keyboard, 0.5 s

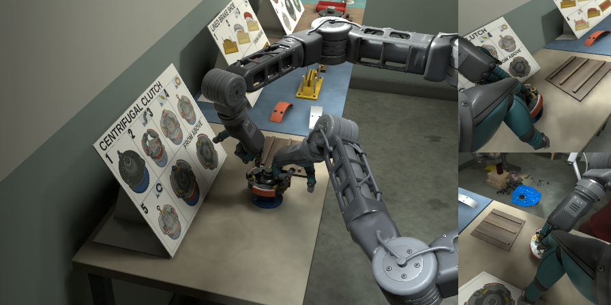R 25 686 1057, -33 85 42, 87 44 -22, 72, tips 15 -13 123, 15 105 124, 6 44 74, -10 40 66. L 157 742 1013, 7 99 12, 85 1 -53, 56, tips 15 2 124, 15 -96 125, 6 -43 74, -10 -40 66. Base. Camera 802, 0 55 84, 100 -1 0

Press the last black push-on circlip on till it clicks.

R> x1 L> a1 f3 w1 i3 j2
